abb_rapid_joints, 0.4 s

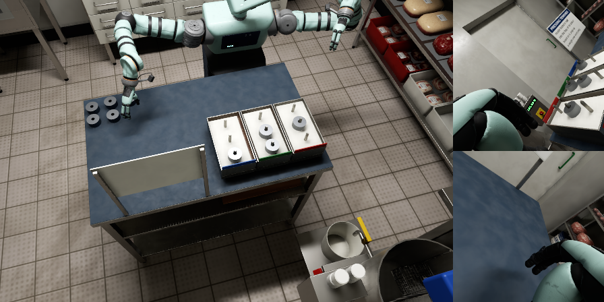R joints 104 123 -78 107 106 -80 70, 493 -546 944, 0 0 -100, 83 -56 0, 68, tips 12 -1 104, 18 80 106, 3 80 105. L joints 44 90 35 115 130 -95 44, 471 310 1117, 38 -21 -90, -78 45 -44, 24, tips 12 -21 105, 18 -57 105, 4 -57 105. Torso joints 93. Base. Camera 1411 -333 2075, -49 10 -87, 20 98 0
T_ROB_R: MoveAbsJ [104.3,122.5,-78.1,106.6,105.7,-79.6,70.3], vmax, fine, tool0;
T_ROB_R: g_MoveTo 68.3;
T_ROB_R: Set_thumb [12.3,-1.2,104.5];
T_ROB_R: Set_index [18.2,79.5,105.6];
T_ROB_R: Set_middle [3.2,80.0,105.5];
T_ROB_L: MoveAbsJ [44.0,89.9,35.0,115.1,130.5,-94.7,43.5], vmax, fine, tool0;
T_ROB_L: g_MoveTo 23.6;
T_ROB_L: Set_thumb [12.3,-21.0,104.7];
T_ROB_L: Set_index [17.6,-57.1,105.3];
T_ROB_L: Set_middle [3.6,-57.3,105.2];
Set_torso [93.3];
Set_base [0.0,0.0,0.0];

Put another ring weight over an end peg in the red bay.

T_ROB_R: MoveAbsJ [100.6,127.5,-82.8,100.7,103.9,-71.3,63.3], vmax, fine, tool0;
T_ROB_R: g_MoveTo 69.5;
T_ROB_R: Set_thumb [12.3,-2.2,104.5];
T_ROB_R: Set_index [17.2,80.5,105.6];
T_ROB_R: Set_middle [3.2,79.4,105.5];
T_ROB_L: MoveAbsJ [44.0,89.9,34.9,115.1,130.4,-94.7,43.5], vmax, fine, tool0;
T_ROB_L: Set_thumb [12.6,-21.7,105.0];
T_ROB_L: Set_index [17.5,-56.9,105.3];
T_ROB_L: Set_middle [3.6,-57.3,105.1];
Set_base [0.1,0.1,0.0];
